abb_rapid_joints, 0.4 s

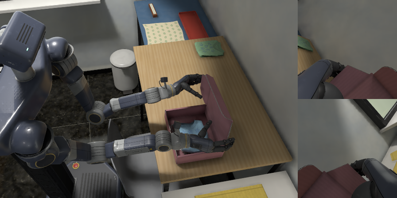R joints -34 39 34 73 -24 -16 86, 742 -81 1084, 81 58 -7, 59 -81 8, 96, tips 15 -12 123, 21 107 123, 4 106 125, -12 107 122, -28 105 102. L joints -31 31 29 82 -59 -27 124, 708 166 1083, 94 -34 -7, -34 -94 -8, 96, tips 15 12 123, 21 -106 124, 4 -106 125, -12 -107 122, -28 -105 102. Torso joints 601. Base. Camera 445 -641 1996, 1 63 -78, 100 -3 -1
T_ROB_R: MoveAbsJ [-33.7,39.0,34.4,73.0,-24.1,-16.0,86.4], vmax, fine, tool0;
T_ROB_R: g_MoveTo 96.0;
T_ROB_R: Set_thumb [15.2,-12.4,122.9];
T_ROB_R: Set_index [21.2,106.6,123.3];
T_ROB_R: Set_middle [3.6,106.1,125.2];
T_ROB_R: Set_ring [-12.5,106.6,121.7];
T_ROB_R: Set_little [-28.3,104.6,102.1];
T_ROB_L: MoveAbsJ [-31.3,31.2,28.9,82.5,-59.1,-26.5,124.4], vmax, fine, tool0;
T_ROB_L: g_MoveTo 96.0;
T_ROB_L: Set_thumb [14.9,12.2,123.0];
T_ROB_L: Set_index [21.1,-106.1,123.9];
T_ROB_L: Set_middle [4.0,-106.1,125.2];
T_ROB_L: Set_ring [-12.4,-106.9,121.6];
T_ROB_L: Set_little [-28.1,-104.5,102.1];
Set_torso [600.9];
Set_base [0.0,0.0,0.0];

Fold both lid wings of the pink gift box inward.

T_ROB_R: MoveAbsJ [-35.1,37.5,34.0,75.0,-23.9,-16.5,86.6], vmax, fine, tool0;
T_ROB_R: Set_thumb [15.1,-13.2,122.8];
T_ROB_R: Set_index [21.2,100.6,125.6];
T_ROB_R: Set_middle [3.7,106.3,124.8];
T_ROB_R: Set_ring [-12.4,106.6,121.5];
T_ROB_R: Set_little [-28.3,104.8,102.2];
T_ROB_L: MoveAbsJ [-32.8,30.2,28.4,84.0,-58.4,-27.5,124.2], vmax, fine, tool0;
T_ROB_L: Set_thumb [14.8,12.6,122.7];
T_ROB_L: Set_index [21.2,-102.2,125.3];
T_ROB_L: Set_middle [4.1,-105.6,125.4];
T_ROB_L: Set_ring [-12.8,-106.4,121.6];
T_ROB_L: Set_little [-28.2,-104.5,102.3];
Set_base [0.1,-0.1,0.0];
